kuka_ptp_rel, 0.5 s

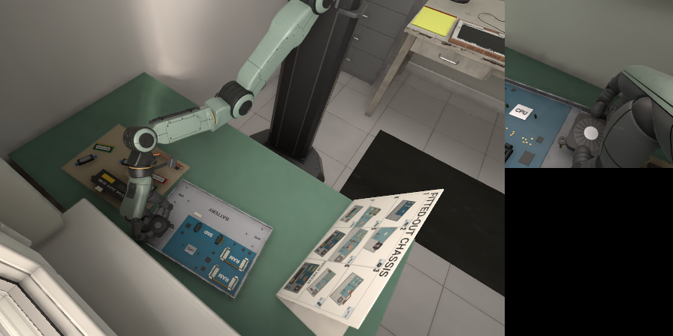R joints 17 43 62 32 -75 -11, 817 -66 30, -1 42 -91, 100 4 1, 30, tips 22 23 132, 22 89 132, 8 54 76, -14 52 68. Torso joints 514. Base. Camera 991 291 836, -52 -24 -82, -51 86 7

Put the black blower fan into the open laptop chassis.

PTP_REL {A1 -0.09, A2 -0.45, A3 -1.65, A4 0.29, A5 1.83, A6 -1.11}
GRIP(15.0)
